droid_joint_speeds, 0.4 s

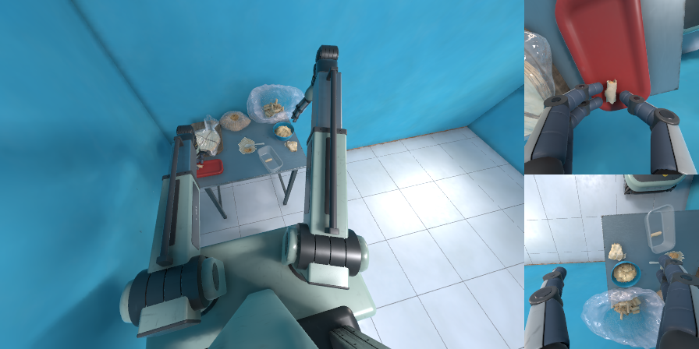R joints 20 104 178 0 -104 -110, 594 -373 1015, 0 0 -100, 0 100 0, 126, tips 0 -75 146, 12 74 147, -12 74 147. L joints 1 80 152 -6 -78 -19, 619 199 773, 2 10 -100, -94 34 1, 23, tips 0 20 145, 12 -20 146, -12 -20 146. Torso joints 608. Camera 26 -16 1562, 49 -12 -86, -23 -97 0

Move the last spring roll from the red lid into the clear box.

[0.00, 0.00, 0.000, 0.00, 0.00, 0.00, 0.00, 0.000, 0.000, 0.000, 0.000, 0.000, 0.000, 0.000, 0.000, 0.000, 0.01, -0.02, -0.006, 0.00, 0.02, 0.00, 0.81, 0.000, 0.003, 0.001, 0.000, 0.000, 0.000, 0.000, 0.000, 0.000, 0.000]
